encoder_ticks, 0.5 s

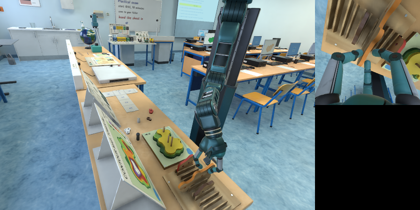R joints -8 22 70 33 -68 122, 531 122 894, -1 0 -100, -49 -87 0, 27, tips 0 -22 152, 19 11 152, -19 11 152. Torso joints 823. Base. Camera 1022 147 1407, -76 -43 -49, -53 85 7
1954,2296,2840,2426,1270,3434,27,0,-22,152,19,11,152,-19,11,152,823,0,0,2048

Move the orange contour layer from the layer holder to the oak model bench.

1954,2297,2818,2431,1289,3421,1,0,-9,147,3,2,145,-3,1,145,823,0,0,2048
